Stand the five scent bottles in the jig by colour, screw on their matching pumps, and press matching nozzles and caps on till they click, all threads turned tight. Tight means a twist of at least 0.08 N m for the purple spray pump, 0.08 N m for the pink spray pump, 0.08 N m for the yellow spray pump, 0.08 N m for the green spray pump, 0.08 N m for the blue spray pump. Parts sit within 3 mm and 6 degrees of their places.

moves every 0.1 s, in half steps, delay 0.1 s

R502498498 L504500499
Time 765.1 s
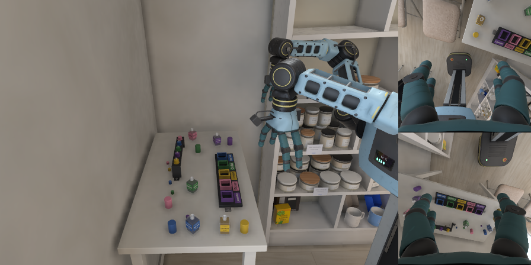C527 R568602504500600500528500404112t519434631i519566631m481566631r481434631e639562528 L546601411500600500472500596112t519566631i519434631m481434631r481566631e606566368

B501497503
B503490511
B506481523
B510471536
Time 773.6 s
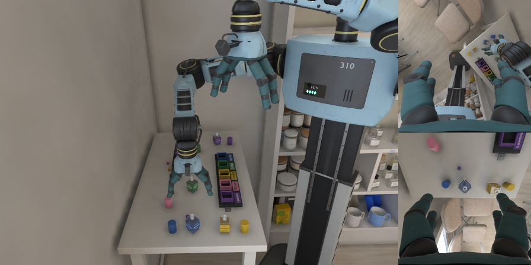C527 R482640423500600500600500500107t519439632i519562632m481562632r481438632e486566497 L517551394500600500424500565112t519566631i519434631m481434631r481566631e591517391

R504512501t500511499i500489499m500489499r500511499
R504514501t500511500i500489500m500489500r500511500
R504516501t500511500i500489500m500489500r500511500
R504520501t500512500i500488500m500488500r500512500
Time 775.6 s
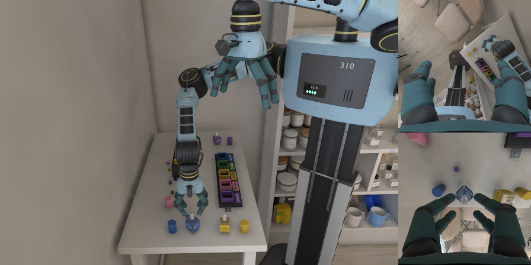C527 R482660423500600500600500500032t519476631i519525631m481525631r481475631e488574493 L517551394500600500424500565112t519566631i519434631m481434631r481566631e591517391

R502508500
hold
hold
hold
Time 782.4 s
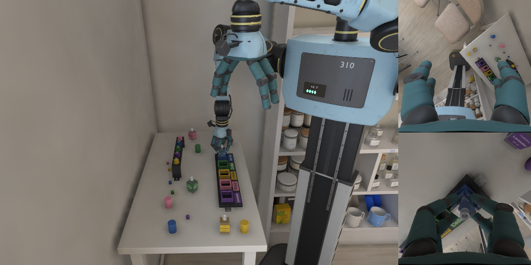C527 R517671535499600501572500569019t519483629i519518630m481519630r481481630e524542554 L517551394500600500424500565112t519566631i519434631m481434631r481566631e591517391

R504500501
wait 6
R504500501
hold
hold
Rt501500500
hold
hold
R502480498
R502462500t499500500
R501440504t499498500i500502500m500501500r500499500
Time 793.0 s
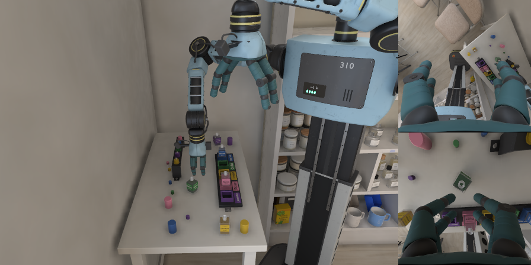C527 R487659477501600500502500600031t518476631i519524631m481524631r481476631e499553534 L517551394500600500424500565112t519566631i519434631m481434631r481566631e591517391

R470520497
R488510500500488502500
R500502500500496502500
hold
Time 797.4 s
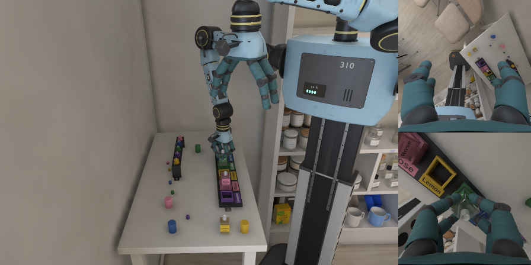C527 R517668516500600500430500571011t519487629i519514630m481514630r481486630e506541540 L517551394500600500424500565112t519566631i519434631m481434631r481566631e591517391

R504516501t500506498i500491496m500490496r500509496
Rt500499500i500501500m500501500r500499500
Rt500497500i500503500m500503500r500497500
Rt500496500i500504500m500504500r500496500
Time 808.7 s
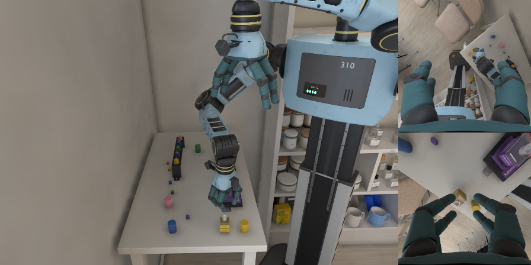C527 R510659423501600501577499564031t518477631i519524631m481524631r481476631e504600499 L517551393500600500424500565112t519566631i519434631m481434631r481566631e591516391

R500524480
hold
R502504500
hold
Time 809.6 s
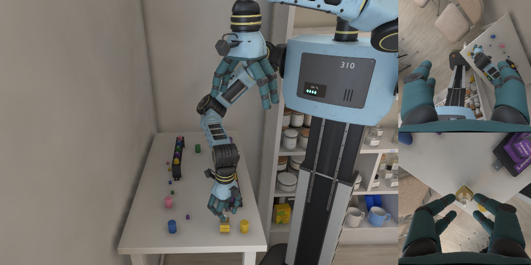C527 R509663421500600500577500564031t518477631i519524631m481524631r481476631e505601497 L517551394500600500424500565112t519566631i519434631m481434631r481566631e591517391

R502548500t500505500i500495500m500494500r500506500
R502548498t500509500m500490500r500510500
R504542499t500504500i500495500m500495500r500505500
R502528500t500504500i500495500m500495500r500505500
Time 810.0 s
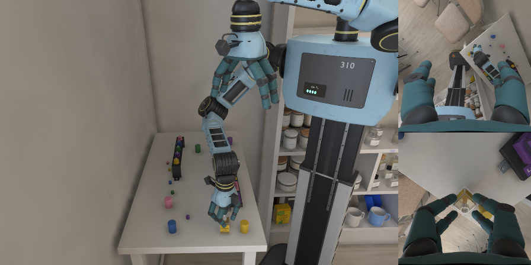C527 R509670420500600500576500566023t518481631i519521631m481520631r481481631e506603496 L517551394500600500424500565112t519566631i519434631m481434631r481566631e591517391

Rt500499500i500495500m500500499r500503500
Rt500503499i500495498m500494498r500505498
Rt500511496i500483493m500481493r500517493
Rt500520491i500471485m500469484r500530484
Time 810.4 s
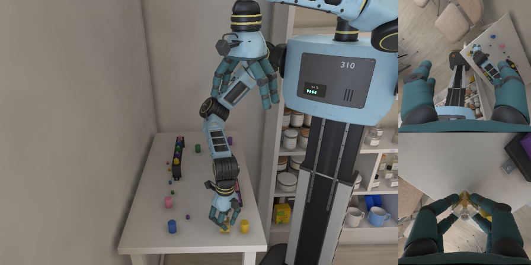C527 R509674420499600500576501566017t518483631i519517631m481517631r481484631e507604495 L517551394500600500424500565112t519566631i519434631m481434631r481566631e591517391

R502496500t500523488i500466479m500465478r500535478
R504480501t500520490i500470483m500469482r500532481
R501458506t500514494i500477488m500476488r500524487
R491436529500498500500
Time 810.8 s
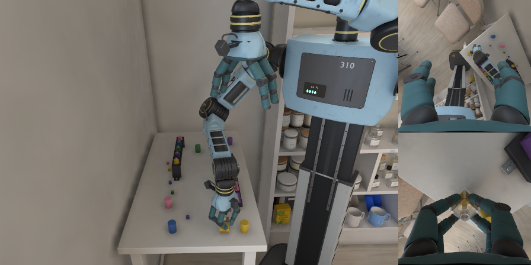C527 R509674421499600500576500565011t519486629i519514630m481514630r481487630e507604496 L517551394500600500424500565112t519566631i519434631m481434631r481566631e591517391

R475424559
R466428589500498500500t499515493i500475487m500474486r500526486
R457438612t499518491i500472484m500471483r500529482
R457452626500498500500t499520490i500469481m500468480r500532479
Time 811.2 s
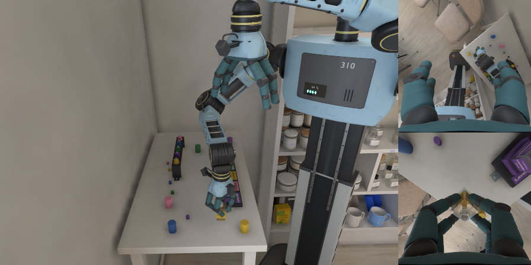C527 R506663428499600499575501566012t519486629i519514630m481514630r481486630e503598504 L517551393500600500424500565112t519566631i519434631m481434631r481566631e591517391

R460462633t499521489i500467480m500466479r500534478
R467470638502498500500
R472478641
R482484643502496500500 L506500499
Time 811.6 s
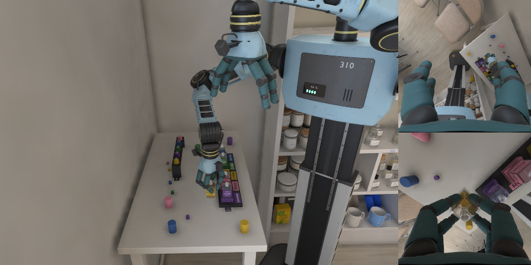C527 R498656452499600499574502567011t519487629i519514630m481514630r481487630e499574528 L517551394500600500424500565112t519566631i519434631m481434631r481566631e591517391

R492490643
R509496644
R523502640502498498500
R547510633
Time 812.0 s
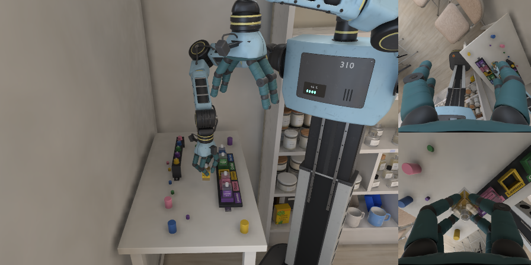C527 R496655476499600499573502568011t519487629i519514630m481514630r481487630e499546534 L517551394500600500424500565112t519566631i519434631m481434631r481566631e591517391

R570518618
R591528592
R598534565500498500500
R583538537
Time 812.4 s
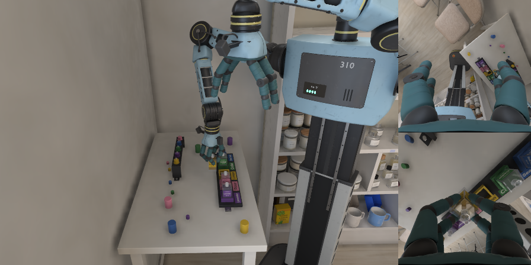C527 R505658493499600500573501568011t519487629i519514630m481514630r481487630e501538533 L517551394500600500424500565112t519566631i519434631m481434631r481566631e591517391

R560536517
R531524506
R516512501
hold
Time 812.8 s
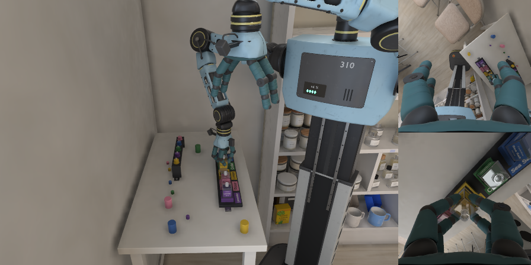C527 R516664498499600499572501569011t519487629i519514630m481514630r481487630e501544535 L517551394500600500424500565112t519566631i519434631m481434631r481566631e591517391

hold
hold
R502504500500502498500
R500510500501502496500
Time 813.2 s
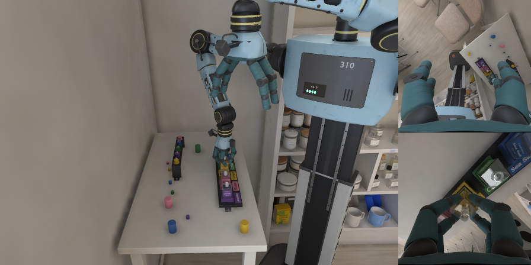C527 R516664498499600500572501569011t519487629i519514630m481514630r481487630e501545535 L517551394500600500424500565112t519566631i519434631m481434631r481566631e591517391

R500522500
R502530500
R504532501
R504526501t499515493i501474486m501473485r501526485
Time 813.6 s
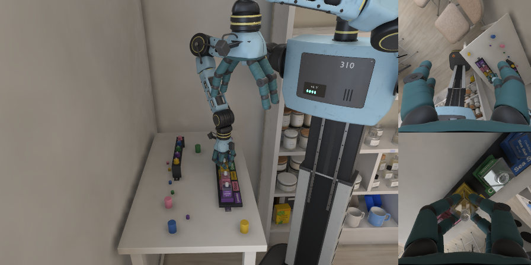C527 R516669498501600500573499568011t519487629i519514630m481514630r481487630e500549535 L517551394500600500424500565112t519566631i519434631m481434631r481566631e591517391

R502516500t500505498i500491496m500490496r500510496
Rt500499500i500501500m500501500r500499500
Rt500497500i500503500m500503500r500497500
Rt500497500i500503500m500504500r500497500
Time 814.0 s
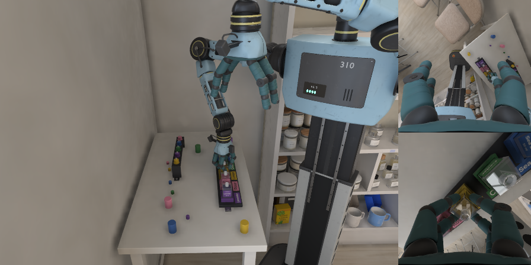C527 R516671498501600500573499568016t519484629i519516630m481516631r481484630e500552535 L517551394500600500424500565112t519566631i519434631m481434631r481566631e591517391

hold
Rt500498500i500502500r500498500
Rt499500500
Rt500501500
Rt500501500
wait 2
R504480501
R504458499
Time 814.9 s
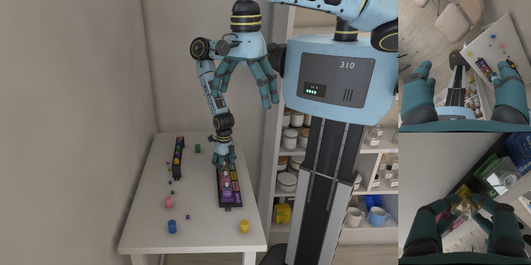C527 R516671498501600500573499568020t519483629i519519630m481519630r481482630e500552535 L517551394500600500424500565112t519566631i519434631m481434631r481566631e591517391

R499434496
R492422486t500497500i500503500m500503500r500496500
R472422462t500495501i500504500m500504500r500495500
R452424438t500495501m500504500
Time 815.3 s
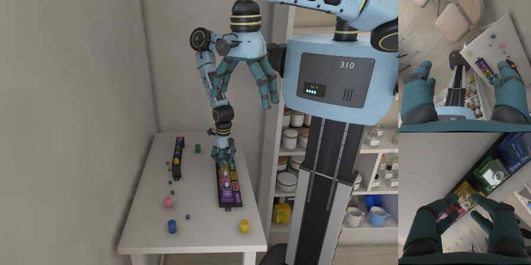C527 R515661497501600500573500568023t519481629i519521630m481520630r481480630e501543535 L517551394500600500424500565112t519566631i519434631m481434631r481566631e591517391

R442426428500500500500t500496501
R448424438i500501501r500498501
R474440465i500501501m500501501
R497462493
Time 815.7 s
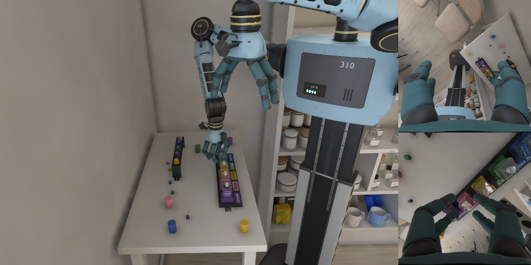C527 R506649486501600500573499568030t519477631i519523631m481523631r481476631e502535533 L517551394500600500424500565112t519566631i519434631m481434631r481566631e591517391

R509482508
hold
hold
R504500501
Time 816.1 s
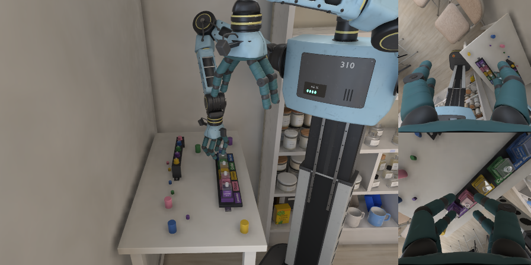C527 R506645486500600500573500568031t519477631i519524631m481524631r481476631e503529533 L517551394500600500424500565112t519566631i519434631m481434631r481566631e591517391

hold
hold
B497500495
B489500482
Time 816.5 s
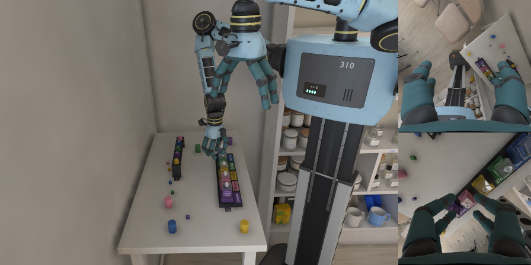C527 R506645486501600500573500568031t519477631i519524631m481524631r481476631e503530533 L517551394500600500424500565112t519566631i519434631m481434631r481566631e591517391

B478501463
B469501447
B464502439
B465501441
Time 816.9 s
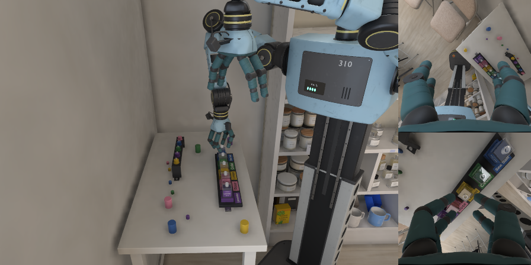C527 R518645509501600500582499558031t519477631i519524631m481524631r481476631e522529555 L515551416500600500434500575112t519566631i519434631m481434631r481566631e589516402

B471501450
B480501467
B491501486
hold
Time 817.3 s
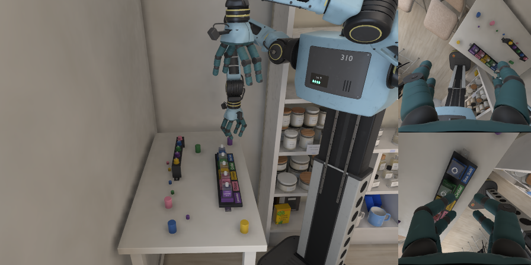C527 R530645526500600499587500549031t519477631i519524631m481524631r481476631e536530570 L518551434500600500442500581112t519566631i519434631m481434631r481566631e588517411

hold
hold
hold
hold
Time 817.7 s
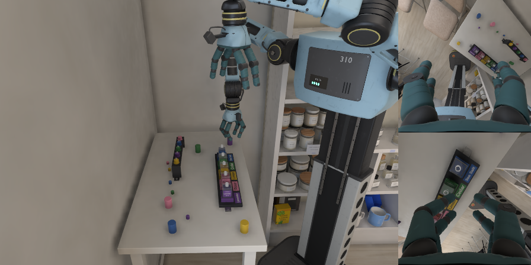C527 R528646523501600500587499549031t519477631i519524631m481524631r481476631e537530570 L516552431500600501441500581112t519566631i519434631m481434631r481566631e588517411

hold
hold
hold
hold
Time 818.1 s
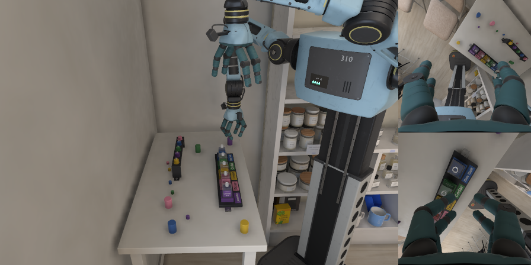C527 R529645524501600500587500549031t519477631i519524631m481524631r481476631e537530570 L517551432500600500442500581112t519566631i519434631m481434631r481566631e588517411

hold
hold
hold
R489494496t500499501m500501500 L507512493
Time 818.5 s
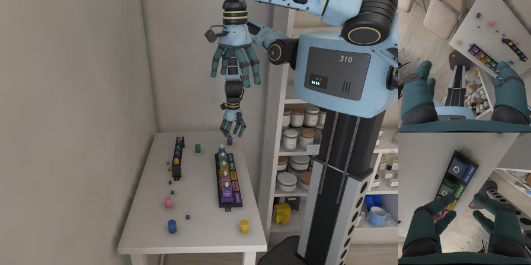C527 R529645524501600500587500549031t519477631i519524631m481524631r481476631e537530570 L517551432500600500442500581112t519566631i519434631m481434631r481566631e588517411

R470494488 L505530483
R440496481 L505560470
R419504475 L504582464
R400510470 L506602458
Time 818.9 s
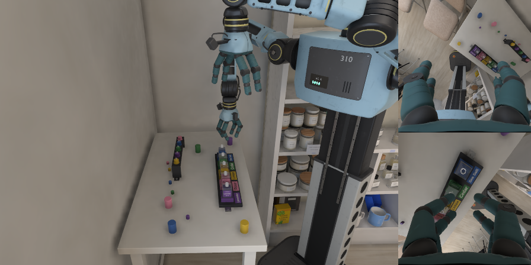C527 R523645522501600500587499549032t519475632i519524631m481525631r481476631e536531570 L517557429500600500442500581112t519566631i519434631m481434631r481566631e589517407

R388516468 L508612457
R382520464 L508618457
R380522464 L508620457
R379524464 L508622457
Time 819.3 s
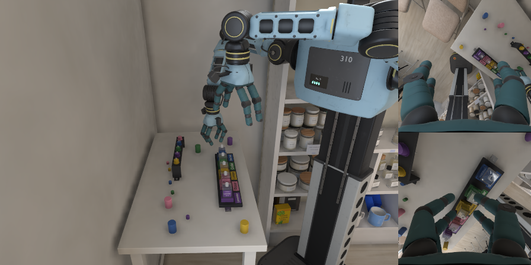C527 R501648516501600500587499549032t519475632i519524631m481525632r481476631e532550571 L518579421500600500442500581112t519566631i519434631m481434631r481566631e590523395

R378524466499500504500 L508622457e498542465
R380526466 L508622457
R384528467 L508622457
R392530466 L508622457
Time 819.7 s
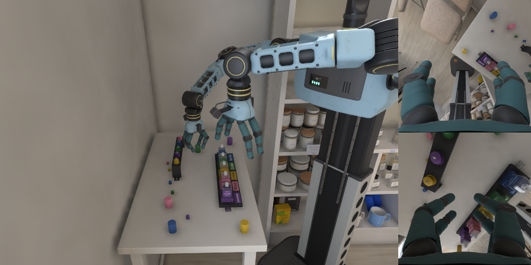C527 R483652511501600499587499549032t519475632i519524631m481525632r481476631e531569568 L518597415500600500441500581112t519566631i519434631m481434631r481566631e590529390

R406530469 L507620459
R427528475 L507614463
R450522483 L506600467
R473514491 L506580477
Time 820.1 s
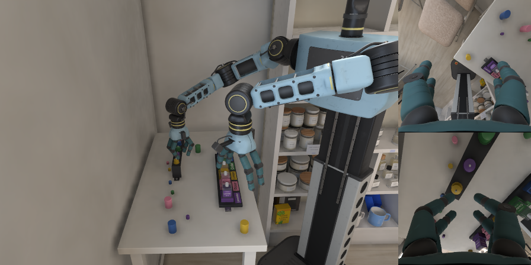C527 R467658506502600499587499549032t519475632i519524631m481525632r481476631e526585553 L518619407500600501441500581112t519566631i519434631m481434631r481566631e589540386

L507556485
L505532493
R502498502502500502500
hold
